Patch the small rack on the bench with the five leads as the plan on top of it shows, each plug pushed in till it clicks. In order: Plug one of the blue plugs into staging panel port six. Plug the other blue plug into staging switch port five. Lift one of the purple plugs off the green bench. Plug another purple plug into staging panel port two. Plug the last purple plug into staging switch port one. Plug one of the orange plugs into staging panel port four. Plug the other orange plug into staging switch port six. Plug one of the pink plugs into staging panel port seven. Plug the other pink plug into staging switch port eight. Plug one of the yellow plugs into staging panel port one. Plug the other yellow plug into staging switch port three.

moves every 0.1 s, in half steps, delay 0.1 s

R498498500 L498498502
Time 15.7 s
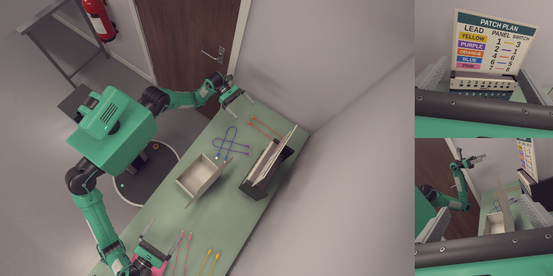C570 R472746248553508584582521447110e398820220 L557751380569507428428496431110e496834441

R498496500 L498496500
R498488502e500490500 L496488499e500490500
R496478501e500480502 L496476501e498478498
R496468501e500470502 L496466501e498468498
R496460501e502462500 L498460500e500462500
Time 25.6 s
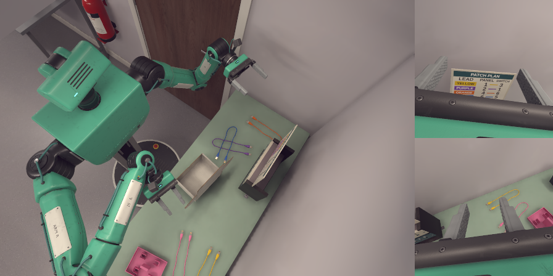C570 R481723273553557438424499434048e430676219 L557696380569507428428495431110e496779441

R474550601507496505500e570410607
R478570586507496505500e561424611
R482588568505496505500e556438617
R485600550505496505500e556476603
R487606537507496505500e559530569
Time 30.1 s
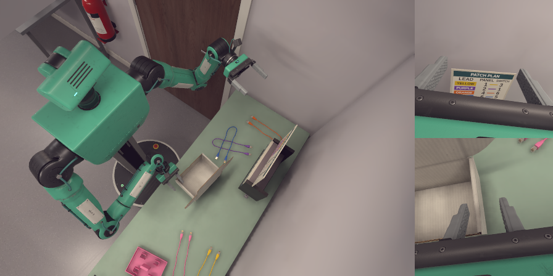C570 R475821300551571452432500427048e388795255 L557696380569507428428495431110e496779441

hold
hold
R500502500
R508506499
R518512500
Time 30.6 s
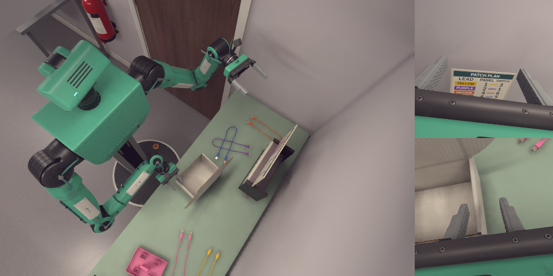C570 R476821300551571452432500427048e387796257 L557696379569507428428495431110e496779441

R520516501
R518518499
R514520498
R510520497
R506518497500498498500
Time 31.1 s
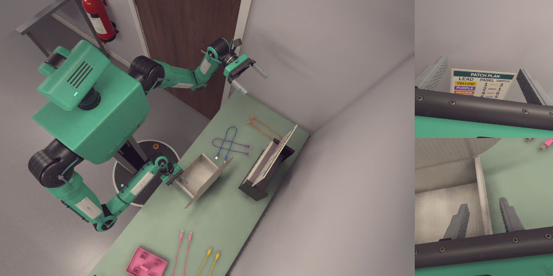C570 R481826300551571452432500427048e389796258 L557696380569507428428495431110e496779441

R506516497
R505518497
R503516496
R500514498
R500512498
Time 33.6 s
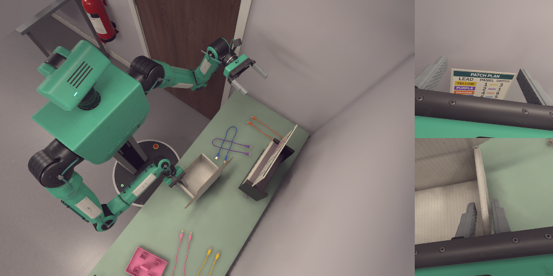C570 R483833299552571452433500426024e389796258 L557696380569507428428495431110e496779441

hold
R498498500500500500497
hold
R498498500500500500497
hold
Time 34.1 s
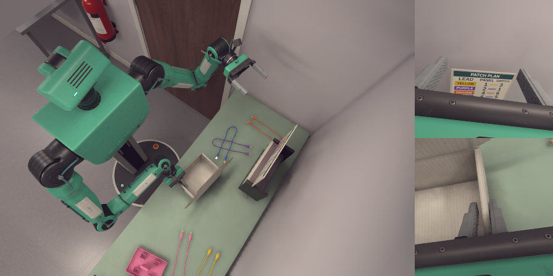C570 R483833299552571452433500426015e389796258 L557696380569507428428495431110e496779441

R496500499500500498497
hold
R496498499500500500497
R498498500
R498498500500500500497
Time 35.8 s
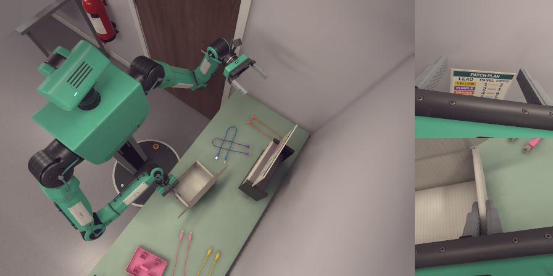C570 R471833284552571452432500427009e374790244 L557696379569507428428495431110e496779441

R449498430
R453498435
R458498442
R462498452
R472498466
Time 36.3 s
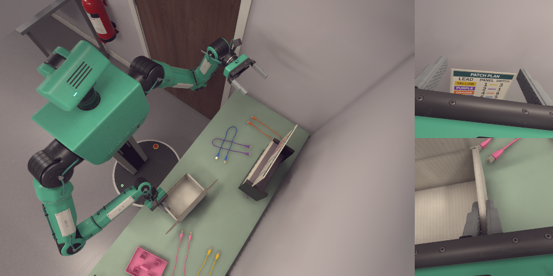C570 R459833266552571452432500427009e359781232 L557696379569507428428495431110e496779441

R483500477500500498521
R491500489
hold
R498498502
hold
hold
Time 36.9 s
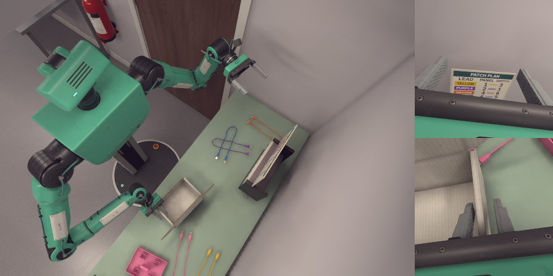C570 R456833262552571452432500427030e356778230 L557696379569507428428495431110e496779441

hold
hold
hold
R498500500
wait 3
R498500502500500500493
hold
hold
R498498500
R491488505
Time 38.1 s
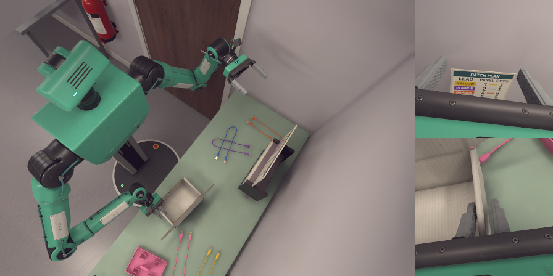C570 R456833263552571452432500427023e356779230 L557696379569507428428495431110e496779441

R480472515
R470456526
R464444529
R466440528
R470440524
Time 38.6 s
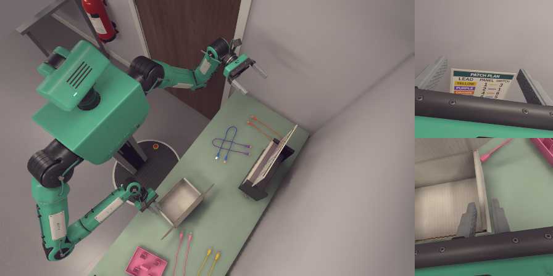C570 R448819270552571452432501426023e353778230 L557696380569507428428495431110e496779441

R479442519
R486446512
R491452507
R494460501
R498472500
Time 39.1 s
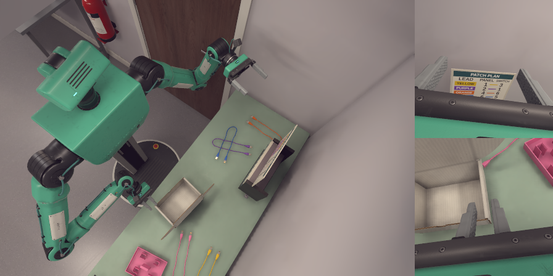C570 R445806272552571452432501427023e354778230 L557696379569507428428495431110e496779441

R498486500
hold
hold
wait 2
L494498497498502500500
L491496493496504501500e499500504
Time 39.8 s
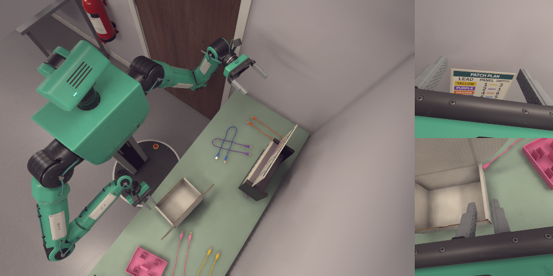C570 R445806272552571452432500427023e355778230 L557696379569507427428495431110e496779441

L488494488494508503500e499496508
L482490483491512505500e499496508
L478488481489514505500e497496508
L473488476485518506500e495498509
L467486473483522510500e496496512
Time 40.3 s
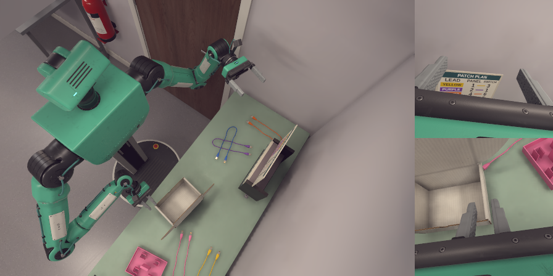C570 R445806272552571452432500427023e355778230 L552694374557501418419483443110e495779443

L464482471480524513500e496494514
L461480472478526515500e494494513
L455478474475530519500e494494515
L451474473473532522500e494494517
L451470477470534526500e494492517
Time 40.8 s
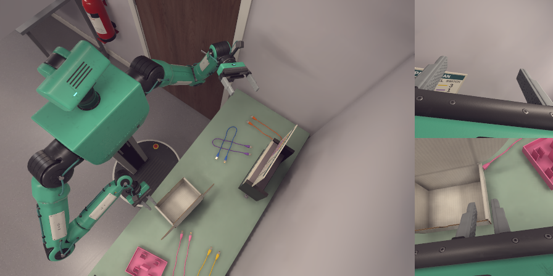C570 R445806272552571452432500427023e355778230 L542689367537491407413461469110e494777448

L448466483467536532500e491492519
L449462489467538536500e491490521
L452458493466540542500e493488521
L458454500465540546500e493488521
L464452509463542551500e491488521
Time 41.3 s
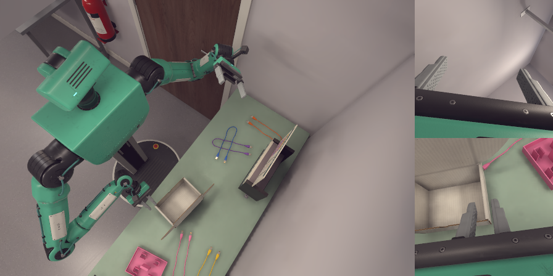C570 R445806272552571452432500427023e355778230 L528677364507466406437426522110e491773454

L474450515462542557500e491488521
L487452520463542562500e493486521
L501454524465542566500e493484523
L516456529466542572500e493482523
L530464528465542576500e493482521
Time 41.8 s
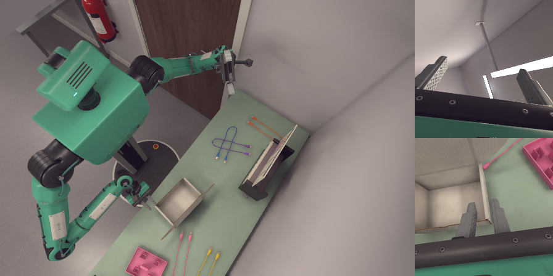C570 R445806272552571452432500427023e355778230 L529666370503441420499420559110e489769460

L545474526465542580500e493482521
L559486524468540584500e493482521
L572500520470540587500e495480522
L579518515470538589500e495480522
L582536505473536593500
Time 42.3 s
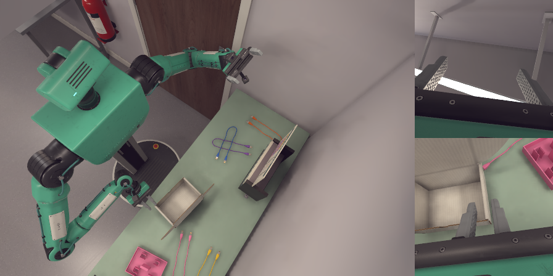C570 R445806272552571452432500427023e355778230 L547664376529430434572471563110e487763467

L579554499475534593500
L576570492477532596500
L567586483479530596500e497476520
L556600477481528596500e498478516
L540610473485526597500e500478516
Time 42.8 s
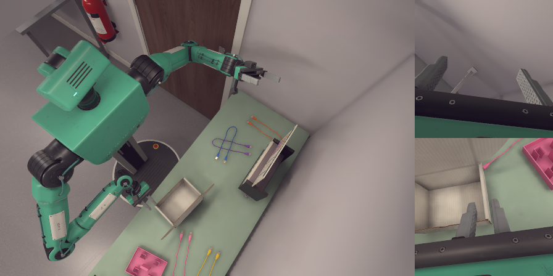C570 R445806272552571452432500427023e355778230 L568686373562460432575557534110e486757472

L524618471487524595500e500476516
L508622469489522595500e502474514
L494622469491520594500e504474515
L478620471493520592500e504476513
L463614475496518588500e504476513
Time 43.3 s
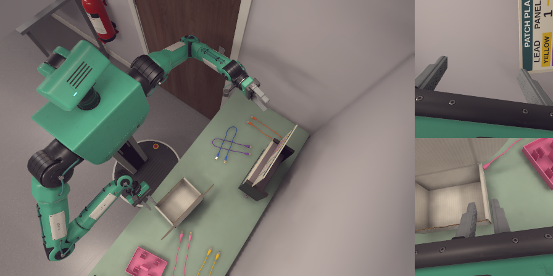C570 R445806272552571452432500427023e355778230 L570720364559511420504598517110e486751476

L451604477496516584500
L442594482499514583500
L433580487501514579500
L429568490502514573500
L428554494503514567500
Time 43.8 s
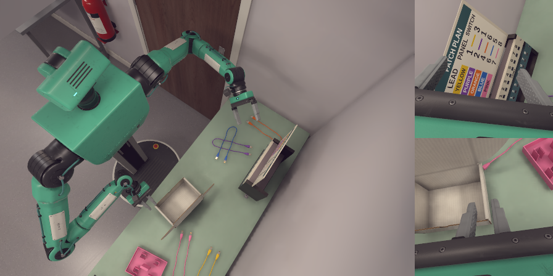C570 R445806272552571452432500427023e355778230 L552746360521546414432570521110e487746478

L428542496503512563500e507476509
L430532498504512557500e507476509
L435522501503512553500e507482505
L441514504504510547500
L447510505504508541500
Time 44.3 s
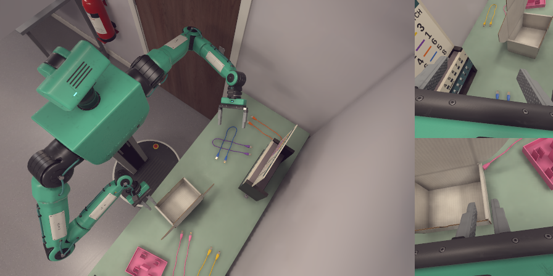C570 R445806272552571452432500427023e355778230 L535754360486551415409528531110e488742480

L451504505503508537500
L459500504502508531500
L467498506503508525500
L473498504503506521500
L479498503502504514500e506488503
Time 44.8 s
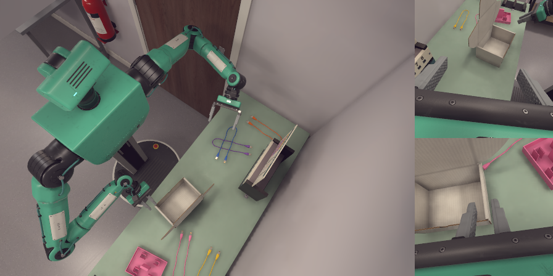C570 R445806272552571452432500427023e355778230 L526755361468547418407503538110e488740480

L486496502501502508500
L492496501499502504500
hold
L496500499500500500500
hold
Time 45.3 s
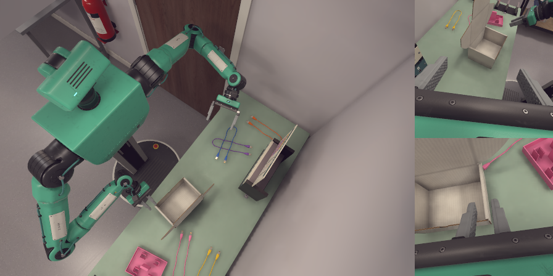C570 R445806272552571452432500427023e355778230 L525755362466546418408500539110e489739481

hold
hold
hold
L496496499
L494496499
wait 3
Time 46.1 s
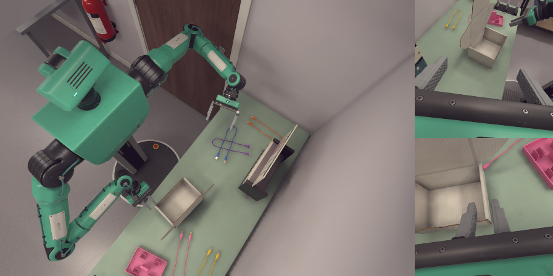C570 R445806272552571452432500427023e355778230 L524754362466547418408500539110e488739481

L503520496502500498460
L507544493504500499460
L511562491504500499460
L516576490506500497462
L520594489511500495500
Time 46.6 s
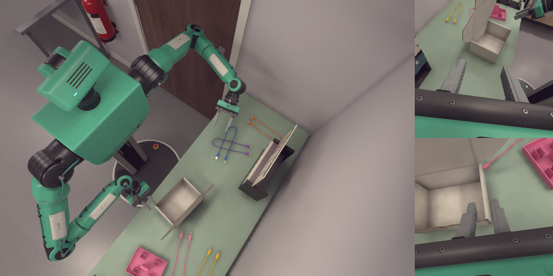C570 R445806272552571452432500427023e355778230 L528770359466551421408500539036e492739479

L522606487513498494500
L524610485513498494500
L522610487513500494500
L520604487513500494500
L520600487513500494500
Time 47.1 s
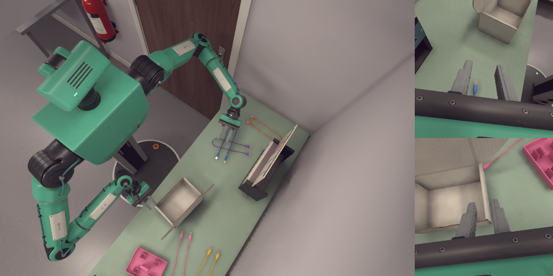C570 R446806272552571452432500427023e355778230 L534798356469560427408500539036e498749471

L518592488513500494500
L516584488511498495500
L516578490511498495500
L515572492509500495500
L513564492506500497500
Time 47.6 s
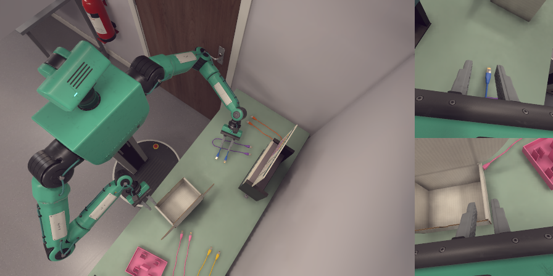C570 R445806272552571452432500427023e355778230 L540822352472568433408500539036e499762460

L511558491505500497500
L511550493505500497500
L509544493
L507536495
L505530495
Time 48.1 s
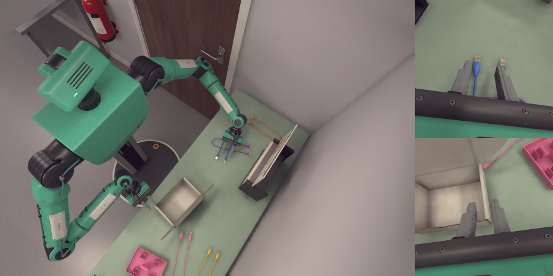C570 R445806272552571452432500427023e355778230 L543836350472571435408500539036e498769453

L503516496
hold
hold
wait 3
L498496502
hold
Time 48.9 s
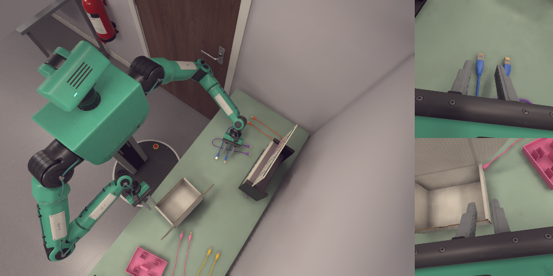C570 R445806272552571452432500427023e355778230 L543838350473571435408500539036e498771451

hold
hold
L499508494500498500500
L498516488500496500500
L498518488500494500500
L499516490500494500500
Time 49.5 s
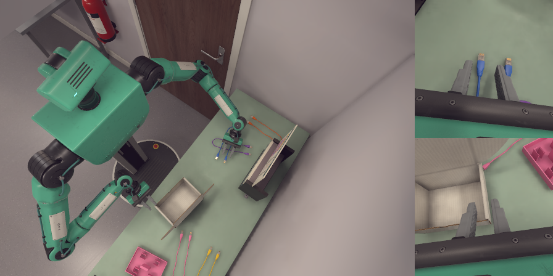C570 R445806272552571452432500427023e355778230 L543841348474571434407500537036e498773450

L497516492500496500500
L497516494
L499514496500498498500
L499514496
L496512497500500500500
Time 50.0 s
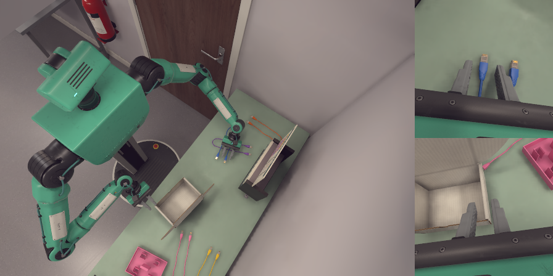C570 R445806272552571452432500427023e355778230 L543845347476571434406500534036e497775447

L498510500
L498506500
hold
L498500500500500500464
hold
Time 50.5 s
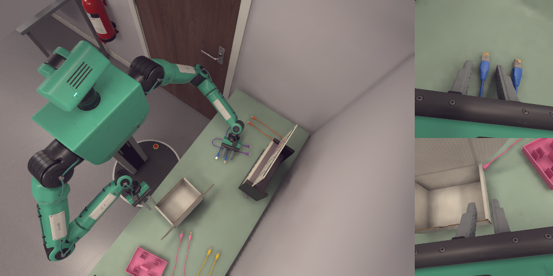C570 R445806272552571452432500427023e355778230 L543847346476571433406500534036e496776446

L496500499
hold
hold
hold
L496478497
L497452495
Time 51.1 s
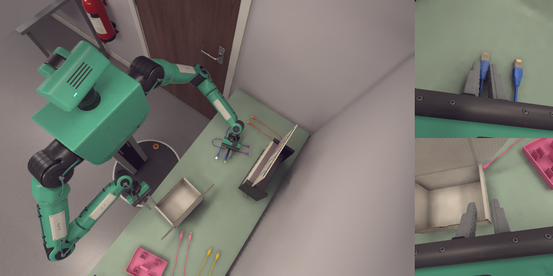C570 R445806272552571452432500427023e355778230 L543847346476571433406500534012e497775447

L499428494
L497418492502502500500
L497420494508514499500
L494430497517530496500
L494442501521538495500
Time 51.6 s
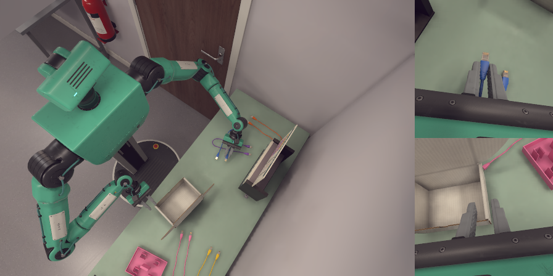C570 R445806272552571452432500427023e355778230 L543828345472574439409499541012e504767450

L495450503523542493500
L495454503525546491500
L495454505523546491500
L497454506521546491500
L499456506522548489500
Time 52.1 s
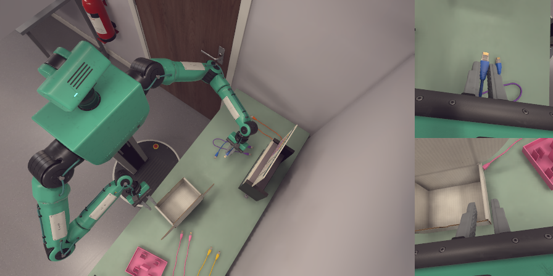C570 R445806272552571452432500427023e355778230 L542814346459588475436492577012e517761440

L499456504520550487500
L499456504518552486500
L501456504516554486500e536472459
L501454504514556486500e545450466
L503454505512556486500e548434474
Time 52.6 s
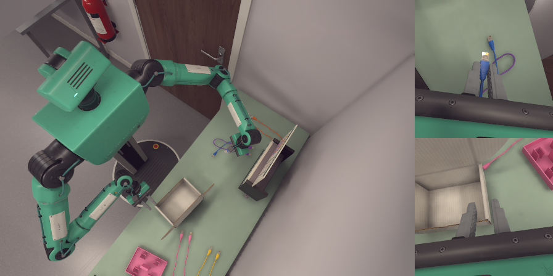C570 R445806272552571452432500427023e355778230 L543803346466594506475484595012e528752429

L504452503512560486500e548424474
L504452501510562487500e544422476
L506450501508564489500e538424477
L506448501505568493500e529430480
R498498502 L504446499505570495500e523436481
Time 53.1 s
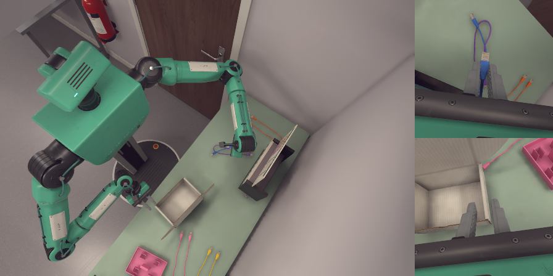C570 R445806272552571452432500427023e354778230 L545790347490595528530476592012e538731423

L505446497506572497500e521436481
L505444495506576499500e516440484
L505440495508578503500e514436488
L505440495511580506500e512438488
L503438494515580508500e510432487
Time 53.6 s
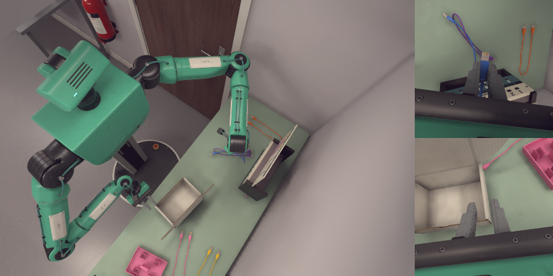C570 R445806272552571452432500427023e354778230 L547775345514593533583471548012e543714420

Re500500500 L503436492519580509500e508418483
Re506498497 L503436492521580509500e505418480
L503438490525576508500e501418476
L506438489528572502500e498416469
L506438487528570500500e494420471
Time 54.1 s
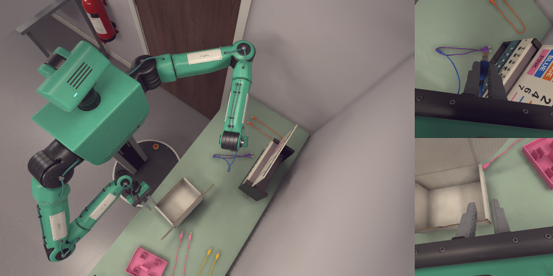C570 R445806272552571452432500427023e355778230 L548758343534588533593475472012e543691415

L508442483529566496500e492426473
L509444479529564492500e492440473
L510448473528562490500e493456477
L510450469524558487500e492464483
L513454465520554485500e492468487
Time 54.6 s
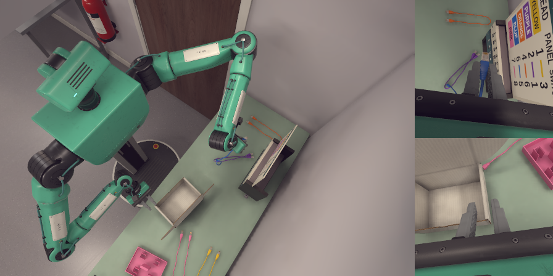C570 R445806272552571452432500427023e355778230 L551742336561575526552487415012e541676409

L511456461519556482500
L512458457517554482500
L511462453515552482500
L511466449511550481500e498496500
L512470445507548481500
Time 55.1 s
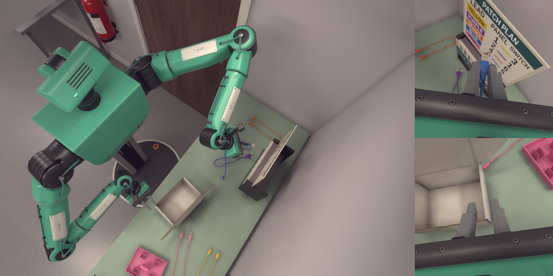C570 R445806272552571452432501427023e355778230 L555732325579561503507496400012e539670408

L514474443504546482500
L512478441502540484500
L513482433501524490500
L517484424501510496500
L517488420
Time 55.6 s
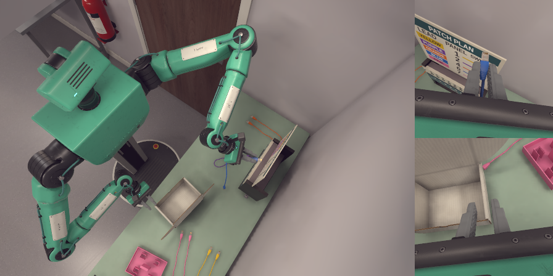C570 R445806272552571452432500427023e355778230 L559726307583551478474501403012e539669402

L514490425
L513492433e497494437
L512492443
L511490451
L508492457
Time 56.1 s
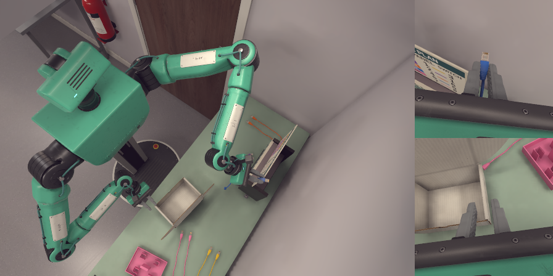C570 R445806272552571452432501427023e355778230 L563724286583551478474501404012e538668386

L507494463
L506496471
L502496484
hold
hold
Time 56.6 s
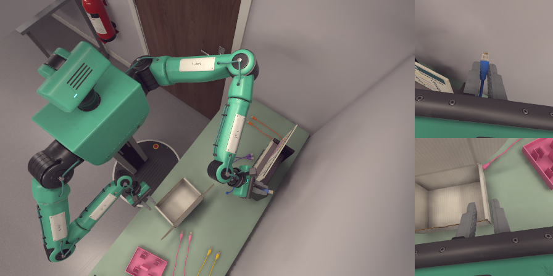C570 R445806272552571452432501427023e355778230 L565723279583551477474500404012e537669380

hold
L500498502
hold
hold
hold
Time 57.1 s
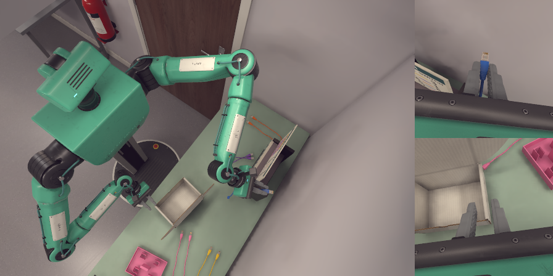C570 R445806272552571452432501427023e355778230 L565723279583551477473500404012e537669380

hold
hold
hold
hold
hold
